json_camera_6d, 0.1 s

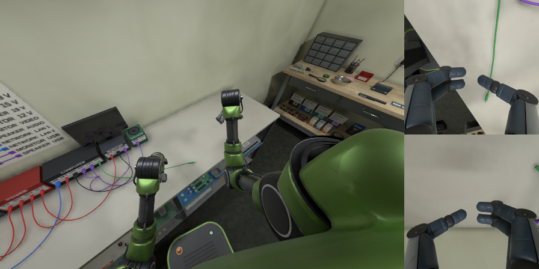R 122 -90 798, -22 46 86, -68 56 -47, 16, tips 0 -17 130, 12 16 130, -12 16 130. L -198 197 689, -1 61 79, -19 -78 60, 19, tips 0 18 130, 12 -17 131, -12 -18 131. Base. Head -24 50. Camera 1601, 0 -64 -77
{"right": {"position": [0.122, -0.090, 0.798], "rotation": [0.696, 0.691, -0.194, -0.684, 0.558, -0.470], "gripper": 0.016, "thumb": [0.000, -0.017, 0.130], "index": [0.012, 0.016, 0.130], "middle": [-0.012, 0.016, 0.130]}, "left": {"position": [-0.198, 0.197, 0.689], "rotation": [-0.982, 0.146, -0.122, -0.190, -0.780, 0.597], "gripper": 0.019, "thumb": [0.000, 0.018, 0.130], "index": [0.012, -0.017, 0.131], "middle": [-0.012, -0.018, 0.131]}, "base": [0.000, 0.000, 0.000], "head": [-0.420, 0.874]}

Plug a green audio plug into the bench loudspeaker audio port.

{"right": {"position": [0.121, -0.090, 0.798], "rotation": [0.696, 0.691, -0.194, -0.684, 0.558, -0.469], "gripper": 0.016, "thumb": [0.000, -0.017, 0.130], "index": [0.012, 0.017, 0.130], "middle": [-0.012, 0.015, 0.130]}, "left": {"position": [-0.199, 0.197, 0.689], "rotation": [-0.982, 0.146, -0.122, -0.190, -0.780, 0.597], "gripper": 0.019, "thumb": [0.000, 0.019, 0.130], "index": [0.012, -0.018, 0.131], "middle": [-0.012, -0.018, 0.131]}, "base": [0.007, -0.026, 0.000], "head": [-0.420, 0.874]}
